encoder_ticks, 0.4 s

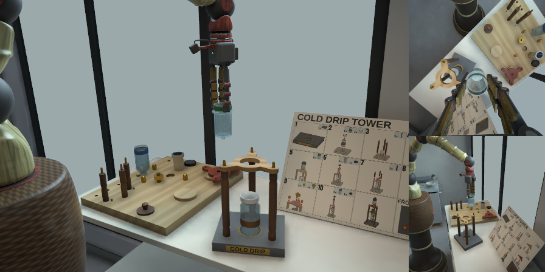R joints 19 16 22 82 1 60 6, 614 -193 1188, 0 1 -100, 42 91 1, 52. Torso joints 342. Base. Camera -122 -916 1403, 64 71 -29, 73 -68 -4
2261,2227,2299,2982,2056,2732,2115,52,342,0,0,2048

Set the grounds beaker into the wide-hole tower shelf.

2363,2251,2290,2953,2050,2746,2017,41,342,0,0,2048
